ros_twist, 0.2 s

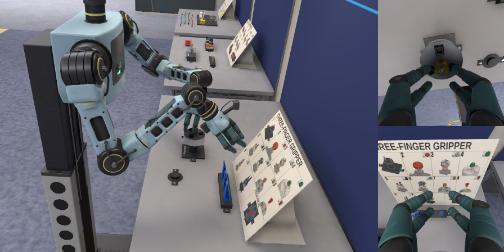R 519 -152 261, 69 0 -73, 0 -100 0, 28, tips 19 -22 131, 19 22 131, -19 22 131, -19 -22 131. L 376 163 127, -12 2 -99, -17 -99 0, 36, tips 18 26 131, 19 -26 131, -19 -25 131, -19 25 131. Base. Camera 341 -1059 837, 2 87 -50, 100 1 6

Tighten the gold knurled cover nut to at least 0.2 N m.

right_twist: {linear: {x: 0.000, y: 0.000, z: 0.000}, angular: {x: 0.00, y: 0.00, z: 0.00}}
right_gripper: {position: 0.028}
right_thumb: {thumb_x: 0.000, thumb_y: 0.000, thumb_z: 0.000}
right_index: {index_x: 0.000, index_y: 0.000, index_z: 0.000}
right_middle: {middle_x: 0.000, middle_y: 0.000, middle_z: 0.000}
right_ring: {ring_x: 0.000, ring_y: 0.000, ring_z: 0.000}
left_twist: {linear: {x: 0.005, y: -0.028, z: -0.007}, angular: {x: 0.01, y: 0.04, z: 1.70}}
left_gripper: {position: 0.035}
left_thumb: {thumb_x: 0.000, thumb_y: 0.000, thumb_z: 0.000}
left_index: {index_x: 0.000, index_y: 0.000, index_z: 0.000}
left_middle: {middle_x: 0.000, middle_y: 0.000, middle_z: 0.000}
left_ring: {ring_x: 0.000, ring_y: 0.000, ring_z: 0.000}
cmd_vel: {linear: {x: 0.000, y: 0.000}, angular: {z: 0.00}}
